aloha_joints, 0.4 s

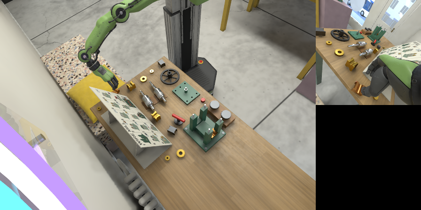R joints -56 90 30 76 68, 234 -711 95, 0 0 -100, 90 44 0, 41, tips 15 19 124, 21 75 126, 4 76 126, -13 80 121. Torso joints 719. Base. Camera 1056 -732 1071, -48 16 -86, 49 87 -11
[-0.977, 1.563, 0.516, 1.324, 1.187, 0.43, 0.015, 0.019, 0.124, 0.021, 0.075, 0.126, 0.004, 0.076, 0.126, -0.013, 0.080, 0.121, 0.719, 0.000, 0.000, 0.000]

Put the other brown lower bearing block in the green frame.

[-0.976, 1.565, 0.516, 1.324, 1.190, 0.46, 0.015, 0.017, 0.125, 0.021, 0.076, 0.126, 0.004, 0.077, 0.126, -0.013, 0.077, 0.122, 0.714, 0.000, 0.000, 0.000]
